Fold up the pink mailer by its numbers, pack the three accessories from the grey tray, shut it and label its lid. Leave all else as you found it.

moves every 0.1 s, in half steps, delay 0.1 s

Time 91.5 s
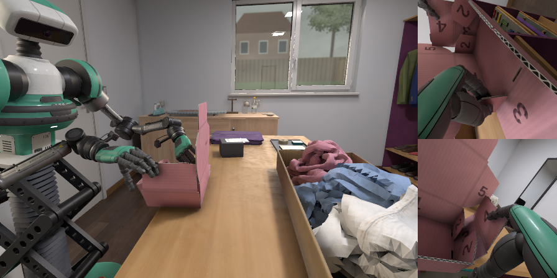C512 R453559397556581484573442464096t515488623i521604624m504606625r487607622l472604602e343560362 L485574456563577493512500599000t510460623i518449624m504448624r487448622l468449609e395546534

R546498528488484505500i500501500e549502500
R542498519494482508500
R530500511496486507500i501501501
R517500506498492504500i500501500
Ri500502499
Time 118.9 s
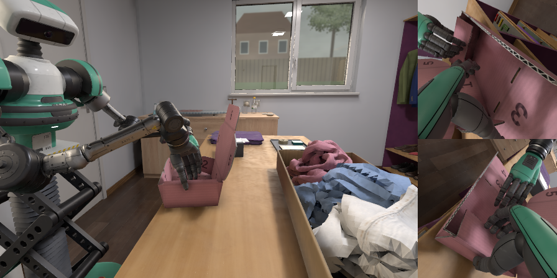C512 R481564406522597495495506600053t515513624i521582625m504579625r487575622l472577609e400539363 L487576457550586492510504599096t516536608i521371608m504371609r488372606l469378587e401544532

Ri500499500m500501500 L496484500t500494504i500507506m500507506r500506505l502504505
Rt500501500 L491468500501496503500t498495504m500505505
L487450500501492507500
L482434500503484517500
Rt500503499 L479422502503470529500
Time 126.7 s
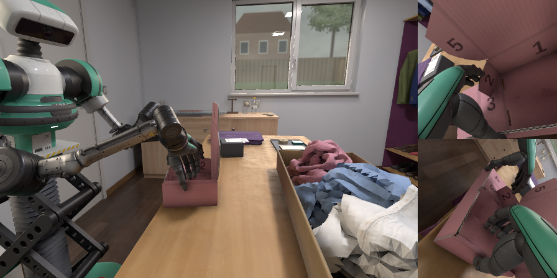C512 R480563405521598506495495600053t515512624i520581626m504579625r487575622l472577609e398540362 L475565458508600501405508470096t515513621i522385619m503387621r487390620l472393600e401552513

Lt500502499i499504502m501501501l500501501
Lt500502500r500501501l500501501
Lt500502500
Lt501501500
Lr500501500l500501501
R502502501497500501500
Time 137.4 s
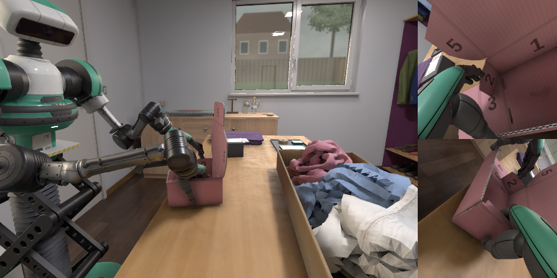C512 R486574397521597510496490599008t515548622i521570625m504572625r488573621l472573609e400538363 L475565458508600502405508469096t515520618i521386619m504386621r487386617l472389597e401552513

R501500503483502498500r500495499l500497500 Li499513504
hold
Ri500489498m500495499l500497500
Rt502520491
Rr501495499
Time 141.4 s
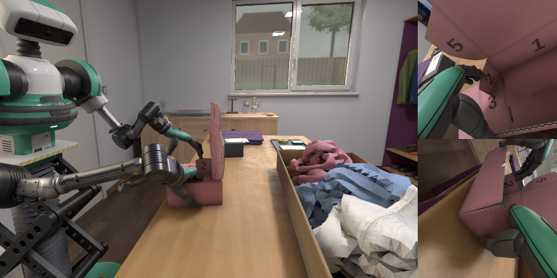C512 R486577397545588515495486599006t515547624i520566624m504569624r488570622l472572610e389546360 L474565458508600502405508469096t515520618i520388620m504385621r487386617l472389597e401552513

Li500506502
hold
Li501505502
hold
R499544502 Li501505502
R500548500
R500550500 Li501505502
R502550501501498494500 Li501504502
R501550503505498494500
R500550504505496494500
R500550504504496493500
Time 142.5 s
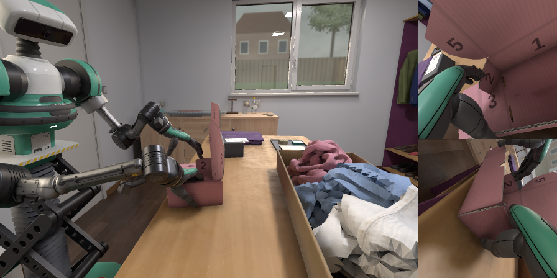C512 R486577397545588517496484599006t515546624i520565624m504568624r488570622l472572610e389547360 L474565458507600502405507469096t515520618i521387620m504385621r487386617l472389597e401552513

R501550503503496495500
hold
Li501504501
hold
R499550502
R498552499
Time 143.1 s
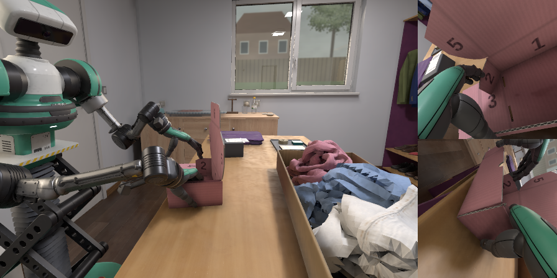C512 R486577398545588517496483598006t515546624i520565624m504568624r488569622l472572610e389547360 L474565458507600502405507469096t515520618i521387620m504385621r487386617l472389597e401552513

Li501503502
R499554502505496494500
R498554504507496495500
R498554504507494495500
R498554504507494495500
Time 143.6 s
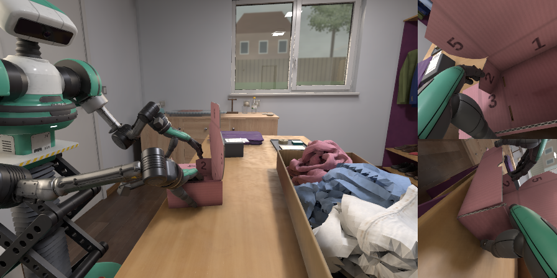C512 R486577398545587519497480598006t514545624i520564624m504568624r488569622l472572610e388547361 L474565458507600502405507469096t515520618i521386620m504385621r487386617l472389597e401552513

Rr500498500 Lm499501500
Li501503501
Rl500498500
Rr500497499
Lm501500500
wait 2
R496554503508494493500
R498554504510494494500
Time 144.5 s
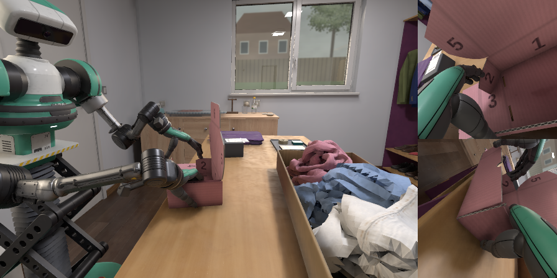C512 R486577398545587520497479598006t514544624i520564624m504568624r487569621l472572610e388547361 L474565458507600502405507469096t515520618i521386620m504386621r487386617l472389597e401552513

R497554505510492494500l500499499
R497554505510492494500 Li501503501
Lm500499500
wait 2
R498552504505492494500t504518493i500502500m500501500r500498500
R499550502502492492500t503515494i500503500m500502500
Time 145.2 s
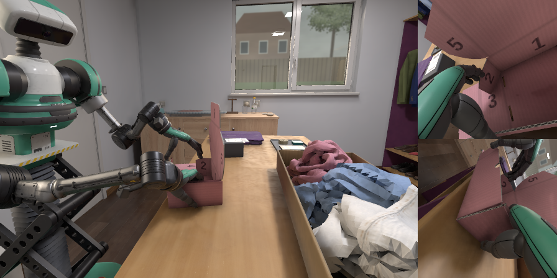C512 R486577398545587523498476597008t513543625i520564624m504568624r487568621l473573609e388547361 L474565458507600502405507469096t515520618i521386619m504385621r487386617l472389597e401552513

R499548502499492493500t503513495i500504500
R498546499499492493500t503512496i500503501
R498544499499492493500t503511497i501503501m500501501r500499499
Rt503510497 Lm501500500
R498546499t503509497
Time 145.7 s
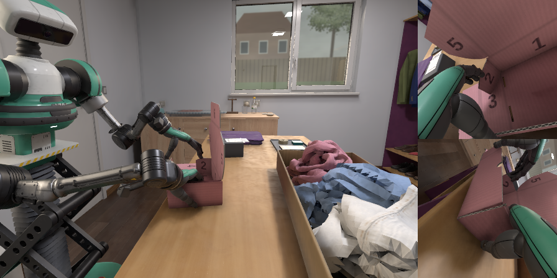C512 R486577398545587520496479598010t513544624i520567624m504570624r487569622l473572609e388547361 L474565459507600502405507468096t515520618i521386619m504385621r487386617l472389597e401552513

Ri500503501m500501500r500499500
hold
hold
Rt502508498
hold
R498548499
Lm500501500
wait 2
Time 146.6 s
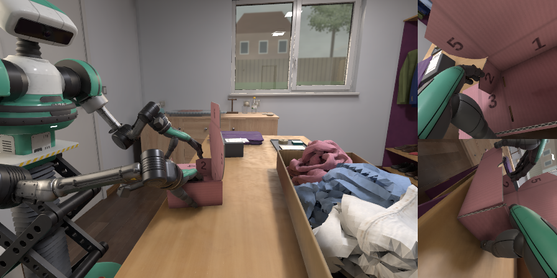C512 R486577398546587520496479598010t513544625i520567624m504571625r487569622l473572609e388547361 L474565459507600502405507468096t515520618i521386619m504386621r487386617l472389597e401552513

R498542499t503511496i501501500m500499500 L505504498t500496503i501505503m500505503r500505503l500507505
R498538499t504520492i500497499m500497499r500497499 L504498497i500504503
R498532499t505530485i500491498m500494498r501496499l500498500 L500486500t500496503i500505503r500506503
R498528499t505531484m500494498 L495474504499500502500t500495503i500506503m500505503r500504502
Ri500491498 L490464515t500494502m500502501
Rr500496499 L485458528497500501500t500481504i500511504m500506501
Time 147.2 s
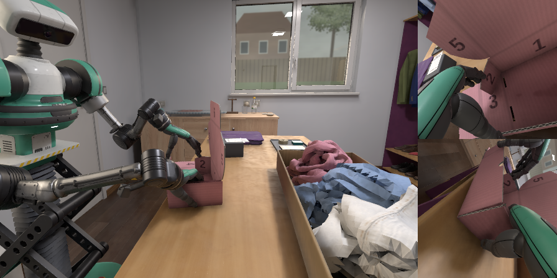C512 R486577398545587521495479598006t514546624i520566624m504568624r488569622l473572609e388547360 L473562459506600502405506469096t515516622i521391623m504391624r487392621l472395602e401552513

L483458547492500503500t501474504i499515504m500508501
L480460557487502504500t500501500i500499500m500501500
L485468551486502506500t500513498i500493498
L490478537488502505500m500496500
L496490521494500504500
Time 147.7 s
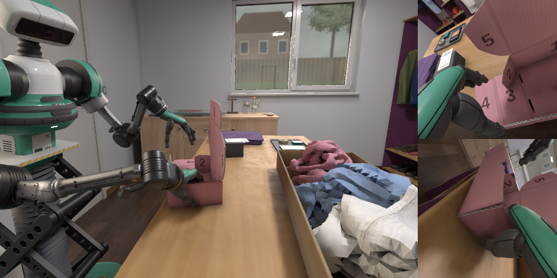C512 R486577398545586522494478597005t514546624i520566624m504568624r488569622l473572609e388547360 L468550471504600493405501469094t515505625i521397625m504396625r487393622l472396602e398551520

hold
hold
hold
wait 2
L503504499
hold
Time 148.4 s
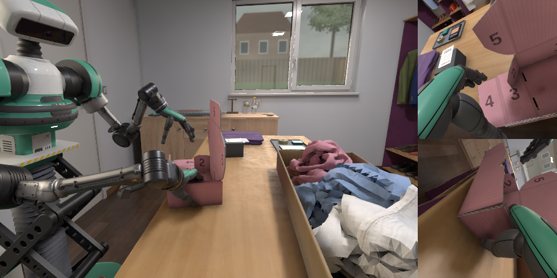C512 R486577398545586522494478597005t514546624i520566624m504568624r488569622l473572609e388547360 L467549473502599490405499469096t515512623i521395624m504394625r487393622l472396602e397551521

hold
hold
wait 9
R496526503496500495500
R498526504492500494500
R497526505490498493500
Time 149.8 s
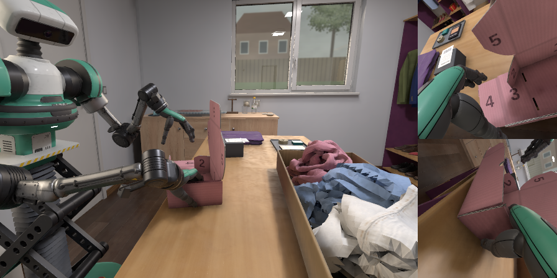C512 R486577398545587521494479598005t514546624i520566624m504568624r488569622l473572609e388547360 L467549473502599490405499469096t515512623i521395624m504394625r487393622l472396602e397552521

R498526504491498495500
R497526501494500495500
R497528501
hold
hold
L502508492501514498500t500497501i500502501m500503500r500503500l500502501
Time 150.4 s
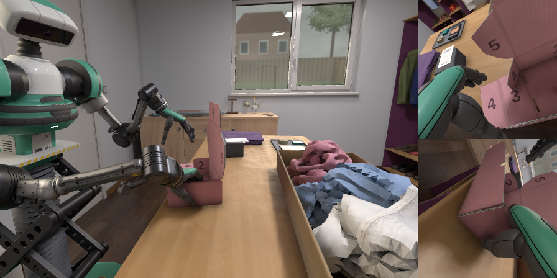C512 R486577398546587517494485599005t514547624i520566624m504568624r488570622l473573609e388547360 L467549473502599490405499469096t515512623i521395624m504394625r487393622l472396602e397552521

L500514487503528495500e482498527
L495522479503544490500t500498501m500502500e470496541
L494530472504558488500
L495542475504554488500
L498552481502540487500
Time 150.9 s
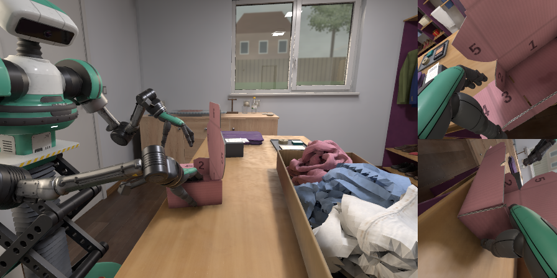C512 R486577398546587517494484599005t514547624i520566624m504568624r488570622l473573609e388547360 L466553470505599491400505494096t515510624i521396625m504396625r488396622l472398603e391551529

L502564492499518488500
L508572502498498490500
L516564508498484490500
L527550514499470493500
L542528519501456494500
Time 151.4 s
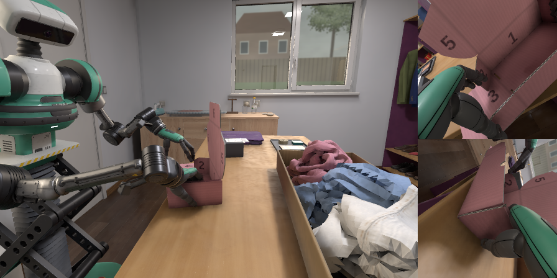C512 R486577398546587517494485599005t514547624i520566624m504568624r488570622l473573609e388547360 L467570467515598491402516512096t515510624i521396625m504397625r488396622l472398603e380552533

L553512525500446496500
L553504520500438496500
L546502510502434496500
L535500498501434498500
L525500486500436500500
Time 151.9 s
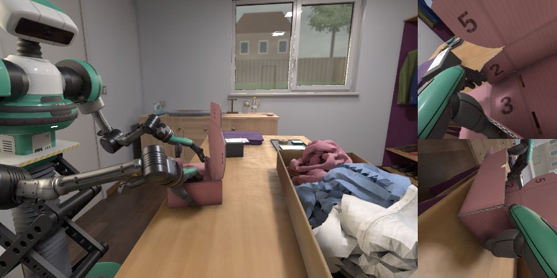C512 R486577398546587516494485599005t514547624i520566624m504568624r488570622l473572609e388547360 L478574473521598499407520468096t515510624i521397625m504397625r488396622l472398603e384559516

L516500477500446500500e545494422
L508498475501462503500t501499500
L504496497497486505500
L501494521494512508500
L497494528493536510500t502500500e487500561
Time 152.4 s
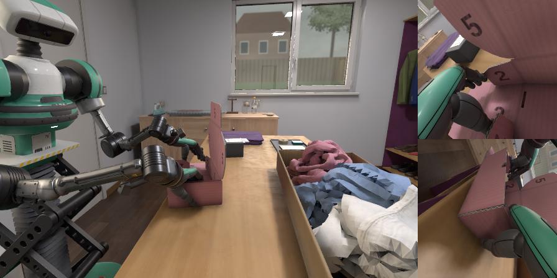C512 R486577398546587517494485599005t514547624i520566624m504568624r488570622l473572609e388547360 L482573470518598508431519430096t514509624i521397625m504397625r488396622l472398603e393558499

L494494517493552510500e484496575
L489494495491560509500e481496564
L488494471491564509500t499500500e485496546
L492496458494554508500e498494526
L498496452495538504500
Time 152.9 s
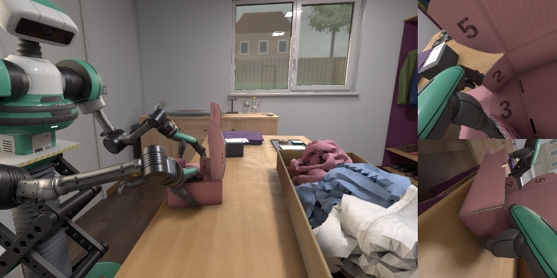C512 R486577398546587516494485599005t514547624i520566624m504568624r488570622l473572609e388547360 L480571471511599495408509463096t516509624i521397625m504397625r488396622l472398603e389557514

L504498444496520503500t500501500
L510502436
L514502433
L513502435t503501500
L514502442t508501500i502499500e528492472
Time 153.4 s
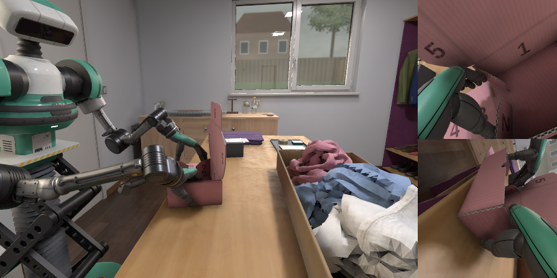C512 R486577398546587516494485599005t514547624i520566624m504568624r488570622l473572609e388547360 L480570457507599490401505486096t511509624i519397625m504397625r488396622l472398603e394557509

L513502457t507502500i502499500e526490484
Lt505503499
L503500504
L497496528i499500500e484508510
L493494544t499502500m501498500e477510519
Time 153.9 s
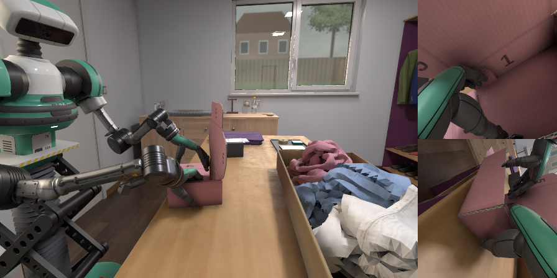C512 R486577398546587516494485599005t514547624i520566624m504568624r488570622l473572609e388547360 L482570447507599490401505486096t518509624i522397625m504397626r488396622l472398603e398555505

L490488551
L491476549500502500500t498502500m500499500
L499458538500502496500t498502500m500501500
L507446522503500490500
L520444506503500486500t499499500
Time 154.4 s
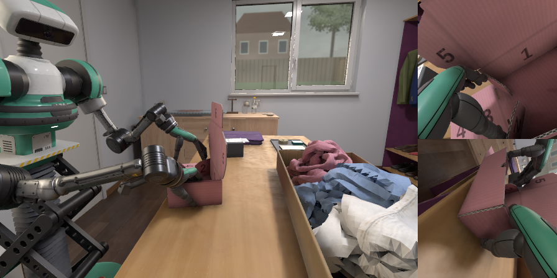C512 R486577398546587516494485599005t514547624i520566624m504568624r488570622l473572609e388547360 L479564459508599490401507487096t516511623i520397625m504396626r488396622l472398603e394556511

L527450496503500486500
L513464493503500490500
L494482495
L480494494
L476500494
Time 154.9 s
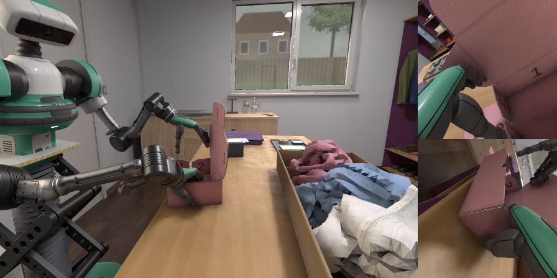C512 R486577398546587517494485599005t514547624i520566624m504568624r488570622l473572609e388547360 L482552459518598492402517487096t515510623i521397625m504397626r488396622l472398603e398554511

L484500496
hold
hold
hold
L498504517503512504500t500491501i500504500m500505500r500505500l500502501
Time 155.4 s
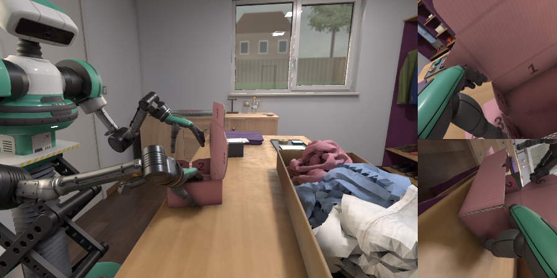C512 R486577398546587517494485599005t514547624i520566624m504568624r488570622l473572609e388547360 L478552458518598492402517487096t515510623i521397625m504397626r488396622l472398603e396555511

L492508537506526505500t500485501i500510500m500511500r500511500l500506503
L485510560510544507500t499486501i501512500m500511500r500512500l500506503
L478512578513558509500t499489500i501511500m500511500r500512500
L471522586510560503500t500495500i500511500m500512500r500512500l500506503
L466532584503554495500t500495500i500505500m500505500r500505500l500510503
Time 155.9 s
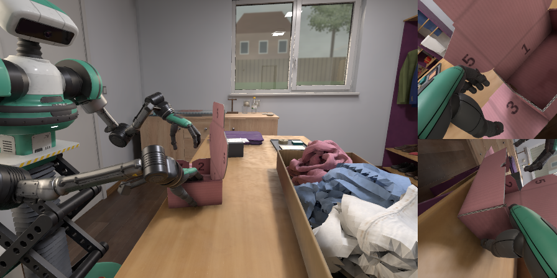C512 R486577398546587517494485599005t514547624i520566624m504568624r488570622l473572609e388547360 L474554470511599495402512518071t515495625i521410625m504409626r488409622l472404606e391553526

L459544580493546483500t500496500i500504500m499505500r500505500l500511502
L454554573486540475500t500496500i500501500m499500500r500502500
L451556556479534467500t501487499i500506500m500504499
L453558539473528461500t500501500i500501500m500501500e366474512
L462560526472520463500t500492499i500506499m500504499e400486489
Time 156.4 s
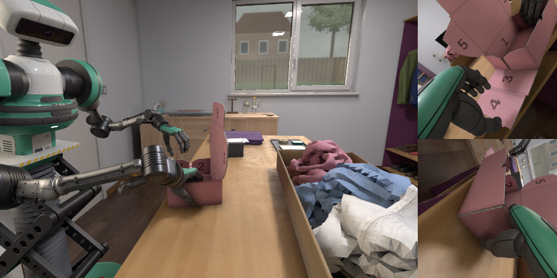C512 R486577398546587517494485599005t514547624i520566624m504568624r488570622l473572609e388547360 L462567491529593477425537555051t515484624i521419626m504418625r488417622l472416609e358545546

L476562517472512468500t499505500i500499500m500500501e431516455
L492560507476508472500t500503500m500499500e461548422
L509552496481506479500m500499500e493556418
L525536481488506487500
L534518473496506494500
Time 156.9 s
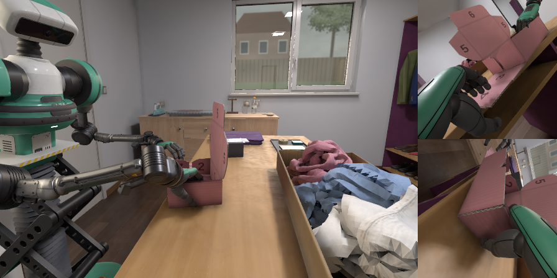C512 R486577398546587517494485599005t514547624i520566624m504568624r488570622l473572609e388547360 L459581493548576456443565550054t515488624i521419626m504418625r488417622l472416609e341551533

L535502471498508499500
L532486473500508500500
L524468479502510501500
L514450485504512502500
L508438488503514504500
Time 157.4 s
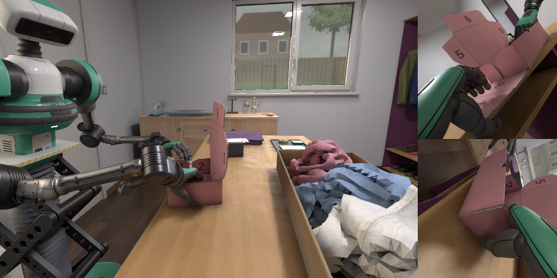C512 R486577398546587516494485599005t514547624i520566624m504568624r488570622l473572609e388547360 L466577486546575451449567554055t515489624i521419626m504418625r488417622l472416609e352554532

L506434485503516504500
L506436479503516504500
L507438472503518504500
L509442464505518503500
L510446458505518503500
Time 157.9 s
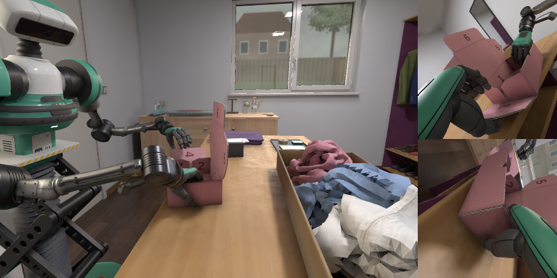C512 R486577398546587517494484599005t515547624i520566624m504568624r488570622l473572609e388547360 L467560481536577447456564563056t515489624i521419626m504418625r488417622l472416609e361549541

L510452454504518502500
L512456450504518502500t500498500
L513462444503518504500t500497500
L513470439503518504500
L513478439504516502500
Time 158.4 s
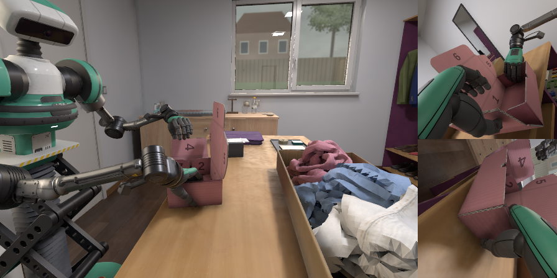C512 R486577398546587517494484599005t515547624i520566624m504568624r488570622l473572609e388547360 L469548468526580445466560572057t515490624i521419626m504418625r488417622l472416609e377545544

L513482439504512502500t499497500
L512490441504508502500t499497500
L513498444504504502500
L511504447504500502500t500497500
L510510454506498501500
